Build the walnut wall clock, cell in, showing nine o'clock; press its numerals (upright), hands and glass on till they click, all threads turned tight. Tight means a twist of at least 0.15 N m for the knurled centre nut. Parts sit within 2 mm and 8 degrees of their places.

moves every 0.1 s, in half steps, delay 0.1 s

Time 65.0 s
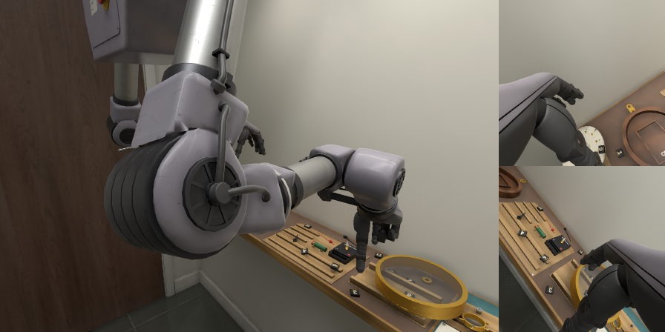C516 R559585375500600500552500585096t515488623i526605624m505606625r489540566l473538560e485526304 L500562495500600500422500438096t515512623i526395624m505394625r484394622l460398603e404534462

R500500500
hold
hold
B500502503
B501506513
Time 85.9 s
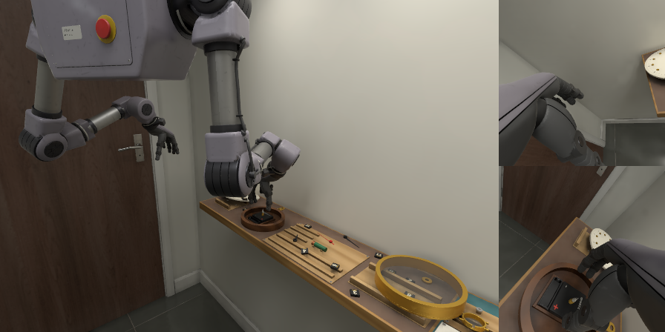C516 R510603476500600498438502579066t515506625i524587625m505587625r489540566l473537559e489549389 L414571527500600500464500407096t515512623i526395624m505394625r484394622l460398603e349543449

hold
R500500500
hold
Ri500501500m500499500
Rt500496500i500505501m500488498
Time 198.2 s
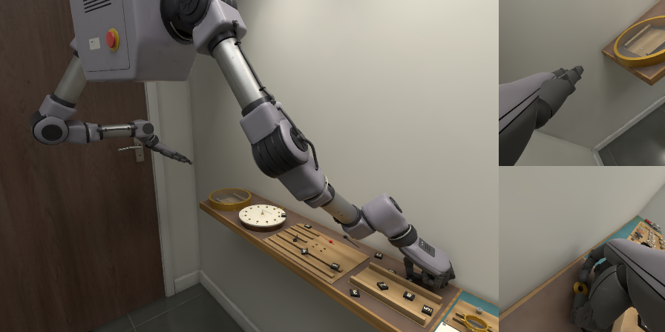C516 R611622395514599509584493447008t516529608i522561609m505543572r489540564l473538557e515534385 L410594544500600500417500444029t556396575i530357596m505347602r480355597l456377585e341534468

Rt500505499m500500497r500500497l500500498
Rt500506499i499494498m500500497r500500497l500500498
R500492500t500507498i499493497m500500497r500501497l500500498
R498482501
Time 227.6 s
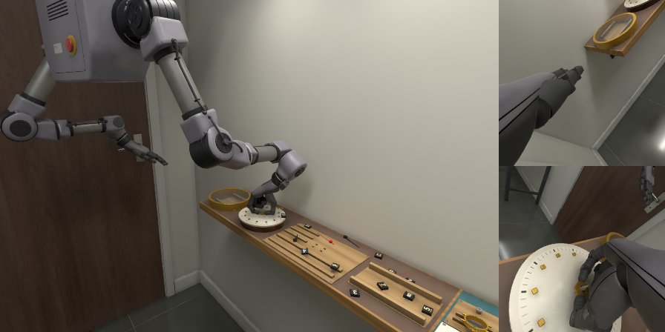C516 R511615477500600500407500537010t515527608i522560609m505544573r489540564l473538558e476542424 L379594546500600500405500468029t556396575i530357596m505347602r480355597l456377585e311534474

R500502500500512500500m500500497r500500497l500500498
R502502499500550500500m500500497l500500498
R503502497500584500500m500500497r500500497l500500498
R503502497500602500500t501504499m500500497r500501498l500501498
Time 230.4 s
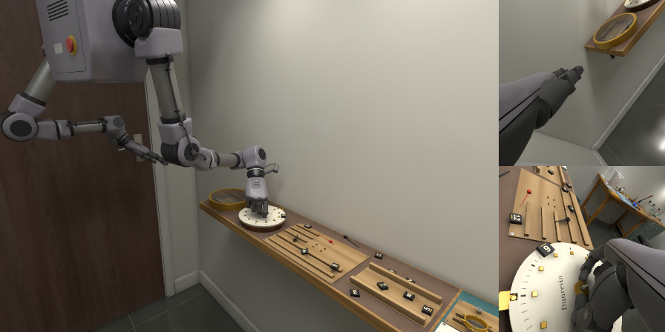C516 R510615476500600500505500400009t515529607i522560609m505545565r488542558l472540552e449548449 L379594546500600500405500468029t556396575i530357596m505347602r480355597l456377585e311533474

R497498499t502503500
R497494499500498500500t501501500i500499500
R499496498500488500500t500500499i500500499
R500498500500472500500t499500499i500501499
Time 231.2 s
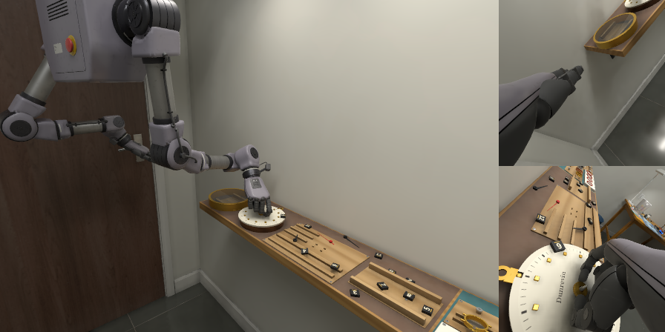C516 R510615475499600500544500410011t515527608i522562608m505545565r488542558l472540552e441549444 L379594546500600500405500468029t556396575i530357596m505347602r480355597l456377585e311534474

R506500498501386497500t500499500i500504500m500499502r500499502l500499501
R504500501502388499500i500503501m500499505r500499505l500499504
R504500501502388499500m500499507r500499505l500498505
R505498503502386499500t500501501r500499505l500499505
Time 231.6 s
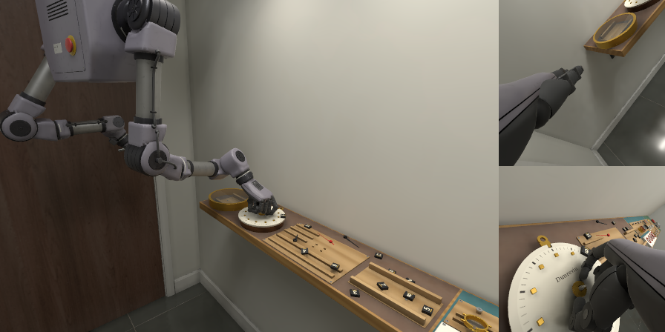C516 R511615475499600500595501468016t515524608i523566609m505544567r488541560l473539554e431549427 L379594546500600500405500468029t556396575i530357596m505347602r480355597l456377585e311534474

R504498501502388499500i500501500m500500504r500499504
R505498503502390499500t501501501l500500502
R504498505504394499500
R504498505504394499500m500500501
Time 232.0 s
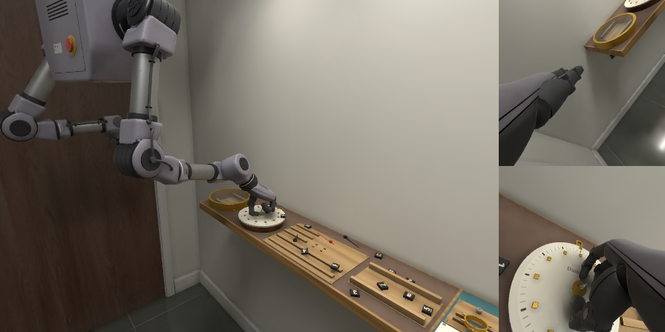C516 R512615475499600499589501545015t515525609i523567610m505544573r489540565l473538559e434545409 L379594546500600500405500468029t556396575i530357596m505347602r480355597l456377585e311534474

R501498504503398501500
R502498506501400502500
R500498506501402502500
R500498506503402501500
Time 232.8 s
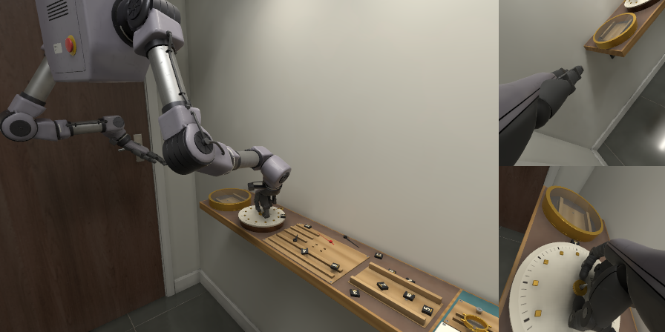C516 R512615477502600499468501595015t516526609i523567609m505544574r489540566l473538559e468538402 L379594546500600500405500468029t556396575i530357596m505347602r480355597l456377585e311533474

R496498501499392503500
R495498504499396503500
R496496501499432503500
R499496503499472503500
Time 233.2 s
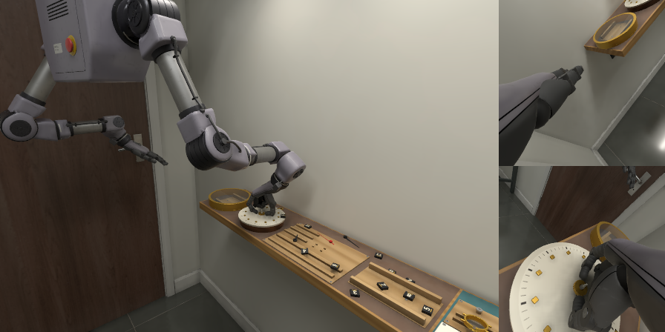C516 R511615477501600501412501548015t516526609i523567609m505544574r489540566l473538559e475541420 L379594546500600500405500468029t556396575i530357596m505347602r480355597l456377585e311534474

hold
R500500500
Rt500501500i500498500
R497502499t500504500i500495500
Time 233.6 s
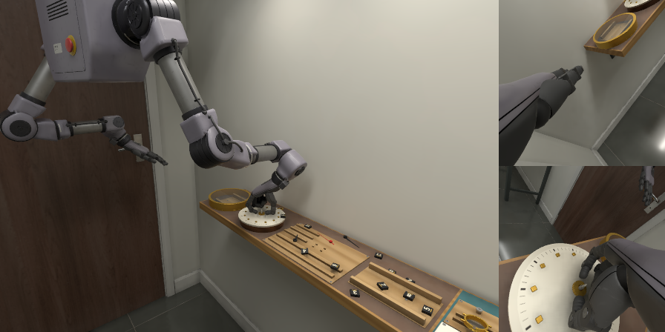C516 R511615477500600500407500537015t516526609i523567609m505544574r489540566l473538559e476542424 L379594546500600500405500468029t556396575i530357596m505347602r480355597l456377585e311534474

R497504499
R497504499t500504500i500495500
Rt500498500i500495500
Ri500495500
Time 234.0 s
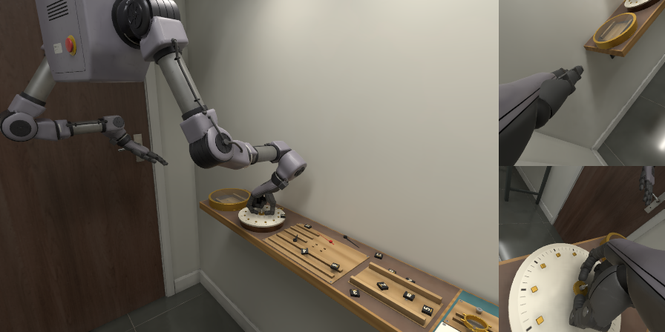C516 R511615477500600500407500537010t516528609i522562609m505544574r489540566l473538559e475542424 L379594546500600500405500468029t556396575i530357596m505347602r480355597l456377585e311534474

Rt500501499i500499499
Rt501505498i500498498m500500497r500500497l500500498
Ri500499498
Rt501505499i500496499m500500497r500500497l500500497
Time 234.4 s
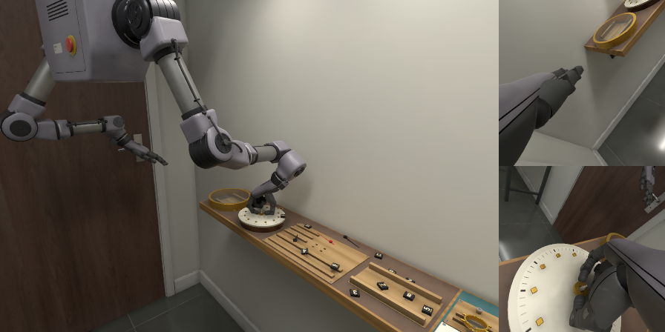C516 R510615477500600500407500537009t516528608i522560609m505544573r489540564l473538558e475542424 L379594546500600500405500468029t556396575i530357596m505347602r480355597l456377585e311534474

Rt500505499m500500497r500500497
R500502500500506500500m500500497l500500498
R502502499500540500500m500500497r500500497l500500498
R504502499500578500500t501504499i500496498m500500497r500501497l500500498
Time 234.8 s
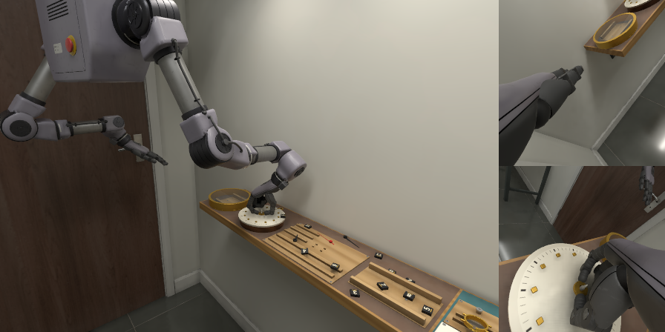C516 R510615477500600500409500541008t515529608i522560609m505544569r489540561l473538555e475541421 L379594546500600500405500468029t556396575i530357596m505347602r480355597l456377585e311533474

R503502497500600500500
R503502497500608500500m500500497l500501498
R503502497502606499500m500501498r500501499
R503504497502606499500
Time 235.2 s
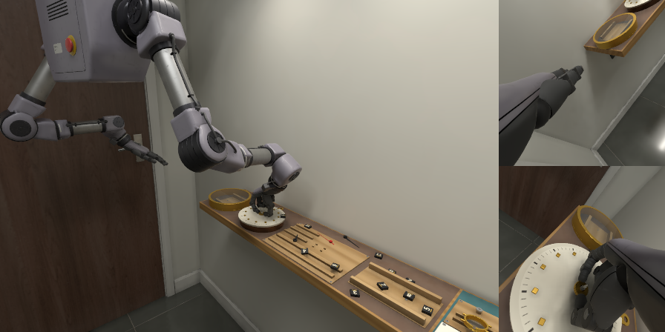C516 R511615477500600499448501586008t515529608i522560609m505544566r488541558l473538553e471539407 L379594546500600500405500468029t556396575i530357596m505347602r480355597l456377585e311534474

R501502496501602497500
R501502496501598497500
R501504496501598497500
R501504496501602497500
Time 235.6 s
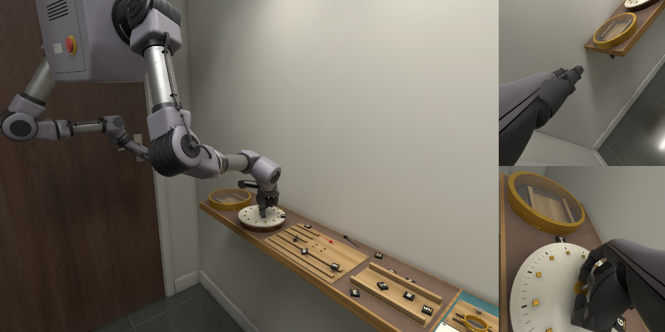C516 R512615476499600499527501596009t515529608i522560609m505545565r488542557l473539552e452540399 L379594546500600500405500468029t556396575i530357596m505347602r480355597l456377585e311534474

R498504494501602497500
R496504495499604498500
R496504495499606498500
R496504495499606498500
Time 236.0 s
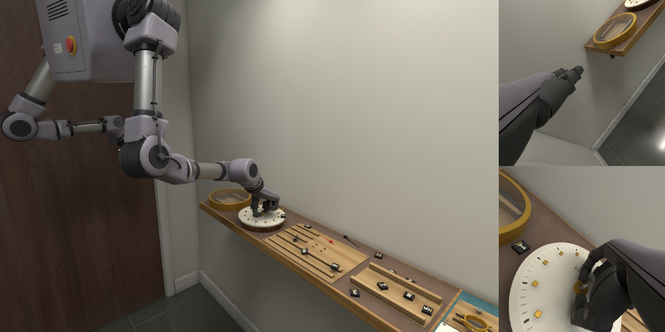C516 R512615476499600500579501561009t515529608i522560609m505545565r488542557l473539552e438544405 L379594546500600500405500468029t556396575i530357596m505347602r480355597l456377585e311534474

R496504495497606499500
R495504497497608499500
R495504497497604499500
R495504497497606499500
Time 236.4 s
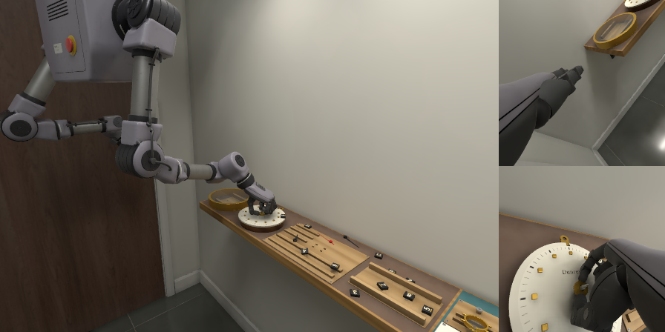C516 R511615475500600501598500482009t515529608i522560609m505545565r488542557l473539552e430548425 L379594546500600500405500468029t556396575i530357596m505347602r480355597l456377585e311534474

R493504498498606501500
R494504500498604501500
R494504500498604501500
R494504502498604501500
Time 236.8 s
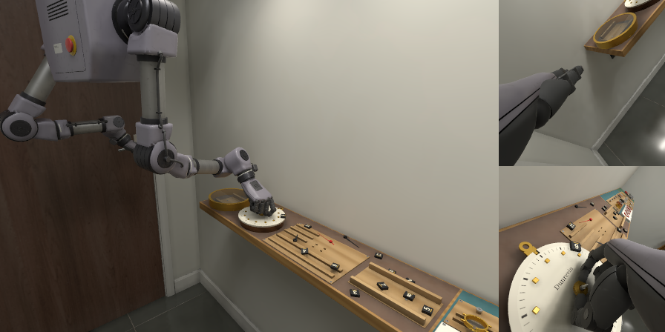C516 R511615475500600501560501420009t514529607i522560609m505545565r488542557l473539552e439550441 L379594546500600500405500468029t556396575i530357596m505347602r480355597l456377585e311533474

R494502502499602503500
R494502502499570503500
R496502499499532503500
hold
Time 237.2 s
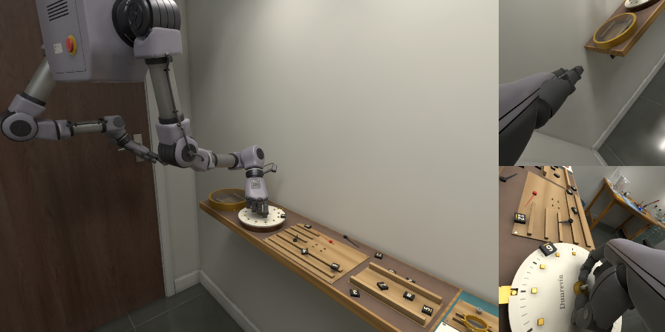C516 R510615475501600501508501400009t515529608i522560609m505545565r488542557l473539552e448549449 L379594546500600500405500468029t556396575i530357596m505347602r480355597l456377585e311533474

hold
R498498501t502503500l500501500
R498496501498496501500t501501500i500499500
R500496500498486501500t499500500i500500499l500499500
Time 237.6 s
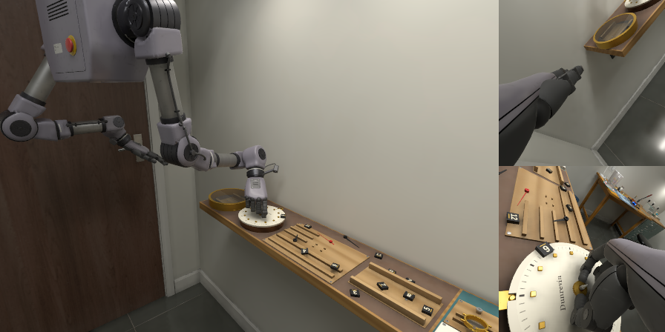C516 R510615475500600500504500400009t515528608i522560609m505545565r488542557l473539552e449549449 L379594546500600500405500468029t556396575i530357596m505347602r480355597l456377585e311534474

R501498497500472500500t499499499i500501499l500499500
R501500497500440500500
R501502497500410500500t500498500i500502501
R501502497500392500500t500497500i500503500
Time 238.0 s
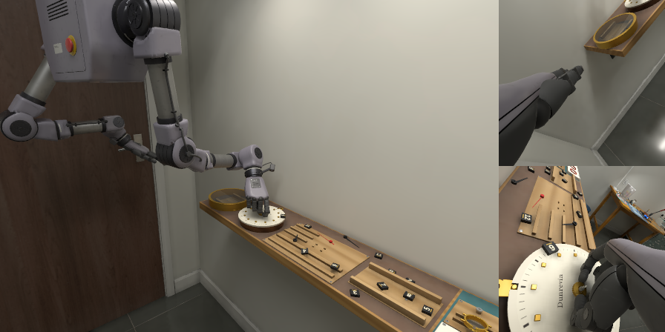C516 R510615475499600500535500406011t515527607i522561609m505545565r488542557l473538552e441549444 L379594546500600500405500468029t556396575i530357596m505347602r480355597l456377585e311534474

R503500497502388499500t500497500i500504500
R506498498501386497500t500499500i500504500m500500502r500500501l500500501
R506498500501388497500i500503501m500499505r500499505l500499504
R504500501501386497500i500502501m500500506r500499505l500499505
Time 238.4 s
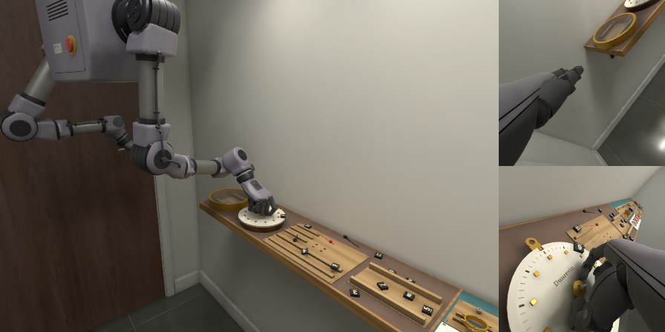C516 R511615475499600499591500459016t515524608i523566609m505545566r488542558l473538553e431549427 L379594546500600500405500468029t556396575i530357596m505347602r480355597l456377585e311534474

R504500501502388499500t501501501m500500506r500499505l500499505
R504498501502388499500m500500504r500499504l500500503
R505498503502390499500i500501500m500499503
R504498505502392499500l500500501
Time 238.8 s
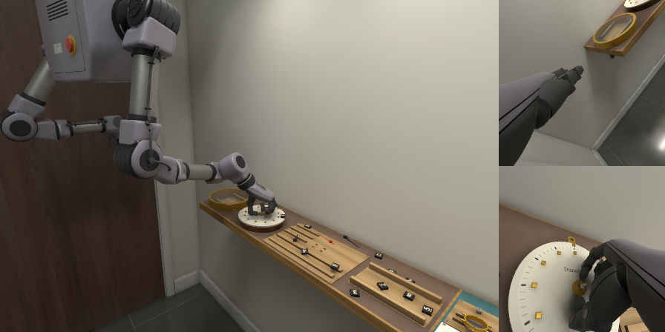C516 R511615475500600499593501537015t516525609i523567610m505544573r489540565l473537559e434545409 L379594546500600500405500468029t556396575i530357596m505347602r480355597l456377585e311533474

R502498506503398501500r500500501
R502498506503398501500
R502498506503400501500
R502498506503400501500
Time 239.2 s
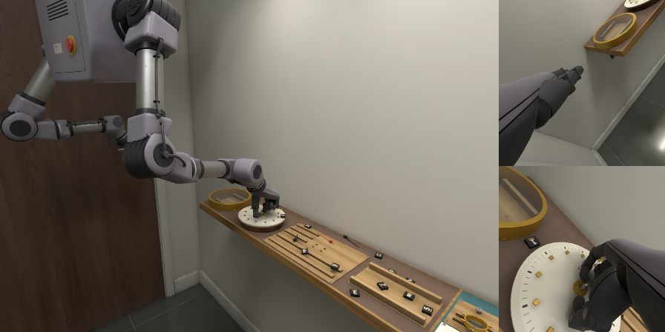C516 R512615476501600499545501590015t516526609i523568609m505543574r489540566l473537559e451540399 L379594546500600500405500468029t556396575i530357596m505347602r480355597l456377585e311533474

R499498504501402502500
R499498504501404502500
R497498505501402502500
R497498503501398502500
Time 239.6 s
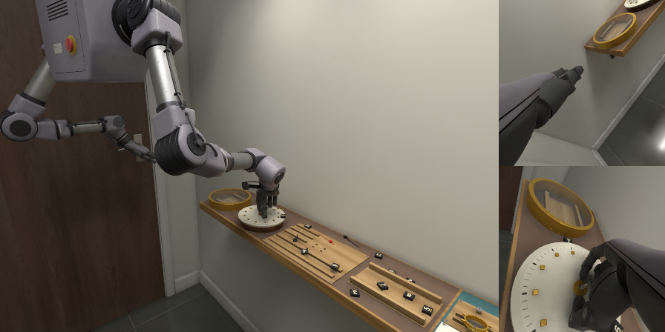C516 R511615476501600499486501599015t516526609i523568609m505543574r489540566l473537559e464538399 L379594546500600500405500468029t556396575i530357596m505347602r480355597l456377585e311533474

R497498503499394503500
R497498503499388503500
R495498504499394504500
R496498501499432504500
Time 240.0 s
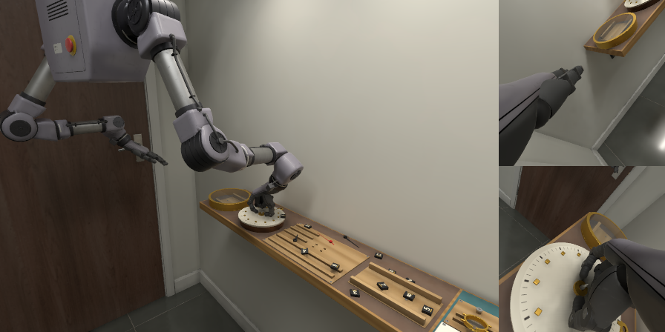C516 R511615477501600500417501555015t516526609i523568609m505543574r489540566l473537559e475541420 L379594546500600500405500468029t556396575i530357596m505347602r480355597l456377585e311534474

R498498501499472503500
hold
hold
Rt500501500i500498500
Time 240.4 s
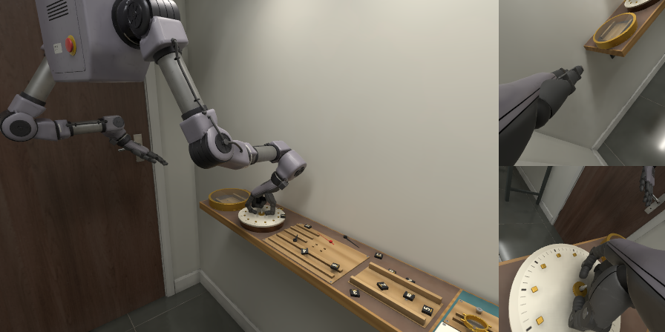C516 R510615477500600500407500536015t516526609i523568609m505543574r489540566l473537559e475542424 L379594546500600500405500468029t556396575i530357596m505347602r480355597l456377585e311534474

Rt500505500i500495500
hold
Ri500495500
Rt500497499i500495500
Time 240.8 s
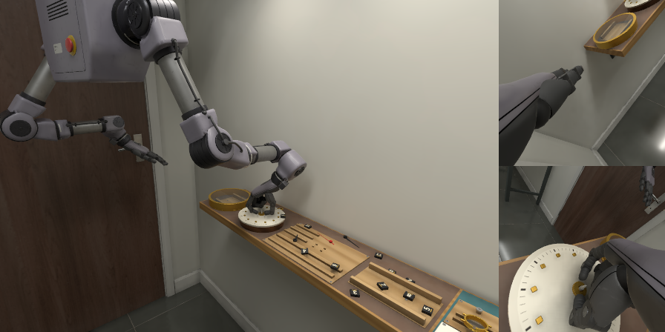C516 R510615477500600500407500537010t516529609i522563609m505543574r489540566l473537559e475542424 L379594546500600500405500468029t556396575i530357596m505347602r480355597l456377585e311534474

Ri500495500
Rt500501499i500499499
Rt501507498i500495497m500500498r500501498l500501498
Rt501512496i499492494m500500497r500500497l500500497
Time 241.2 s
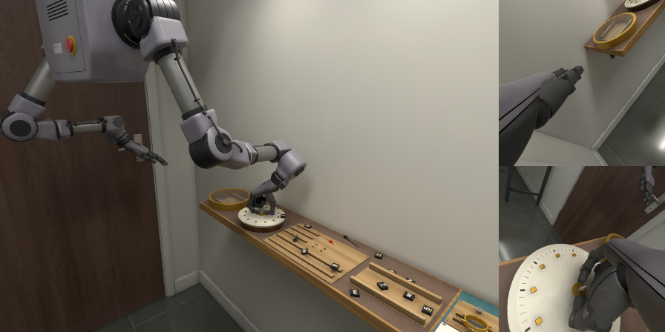C516 R510615477500600500407500537010t516527608i522560609m505543574r489540566l473537559e475542424 L379594546500600500405500468029t556396575i530357596m505347602r480355597l456377585e311534474

Rt501509497i500493496m500500497r500500497
R500502500t501509497i499491496m500500497r500500497l500500498
Rt501510497m500500497r500500497l500500498
Ri499490495m500500497r500500497l500500498
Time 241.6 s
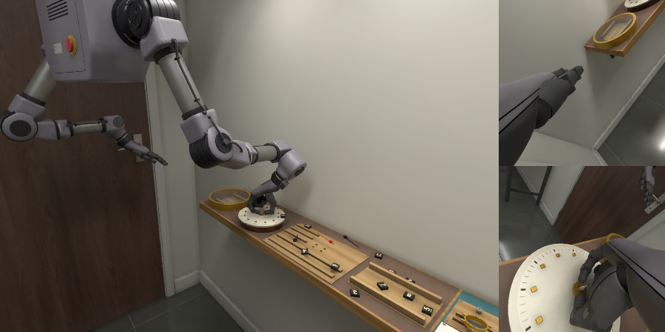C516 R510615477500600500407500537008t516529608i522560609m505543570r489540562l473538556e475542424 L379594546500600500405500468029t556396575i530357596m505347602r480355597l456377585e311534474

Rt501511496m500500497r500500497l500500498
Rt501512496i499489494m500500497l500501498
Ri499488494m500500497r500501498l500501498
hold
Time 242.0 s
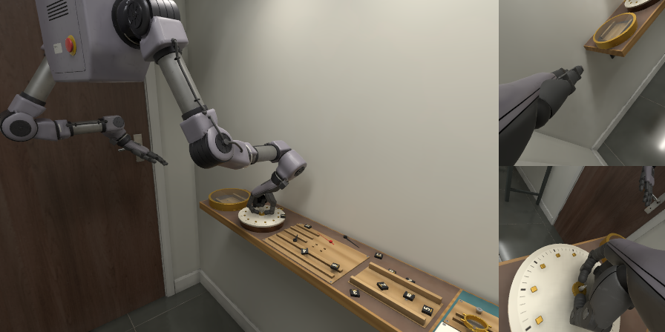C516 R510615477500600500407500537008t516529608i522560609m505543566r489540559l473538554e475542424 L379594546500600500405500468029t556396575i530357596m505347602r480355597l456377585e311534474

Rt501513495m500501498r500501498l500501498
hold
R500502500500506500500
R502504499499542498500m500501499r500502499l500501499
